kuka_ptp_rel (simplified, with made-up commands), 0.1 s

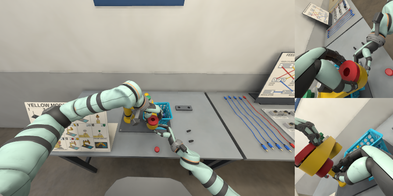R joints -2 29 -37 117 -25 -6 143, 377 -33 153, 24 97 7, 97 -23 -9, 7, tips 12 27 105, 20 46 106, 5 47 105. L joints 64 36 -51 120 92 -92 46, 376 -16 237, 0 4 -100, -36 93 3, 46, tips 13 -10 104, 19 -69 105, 5 -68 105. Torso joints 300. Base. Head 2 40. Camera 113 2 632, 72 2 -70, 3 -100 0

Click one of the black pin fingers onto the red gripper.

R: PTP_REL {A1 0.00, A2 0.11, A3 0.01, A4 0.14, A5 0.09, A6 -0.09, A7 0.04}
R: GRIP(0.0)
L: GRIP(30.7)
